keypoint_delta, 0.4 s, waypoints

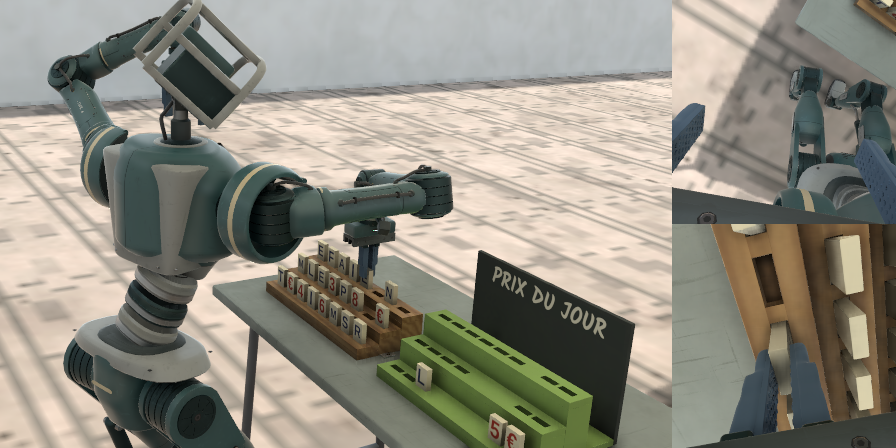R 103 733 1942, -1 100 1, -86 0 -51, 11. L -327 412 2051, 0 100 1, 75 0 -66, 110. Base. Camera 846, 1 31 95, 100 -4 0

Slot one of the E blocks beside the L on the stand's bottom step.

R501474497491500494509500505 B500500500
